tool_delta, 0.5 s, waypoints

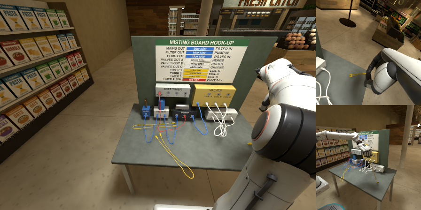R 620 419 500, 2 99 14, 100 0 -10, 0, tips 24 57 155, 27 73 157, 9 64 89, -14 61 80, -31 59 72. Base. Camera 1584, 0 59 81, 100 0 0

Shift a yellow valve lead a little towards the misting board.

R477309610501499500501t504524486i505478485m500500501r500500500l501499501 B500500500
